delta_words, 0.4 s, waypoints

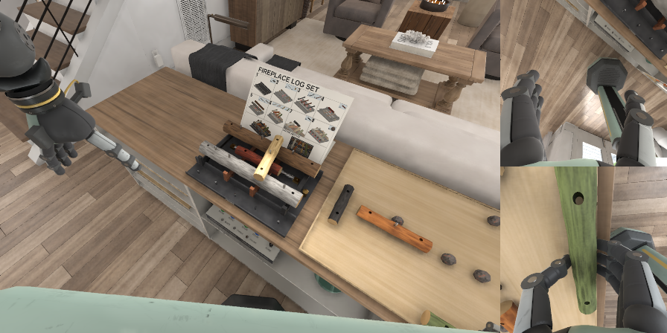R 559 691 -40, 0 100 0, -57 0 -82, 32, tips 0 -25 144, 23 25 146, 0 25 147, -23 25 146. L -315 349 277, 0 100 0, 100 0 -8, 126, tips 0 76 145, 23 -74 147, 0 -74 147, -23 -74 147. Base. Camera 732, 0 80 61, 100 0 0

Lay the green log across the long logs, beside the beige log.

R left 42 up 48 away 149 cw 7 close 15t500529487i500482494m500481494r500481494 L right 0 tipaway 0 B500500500
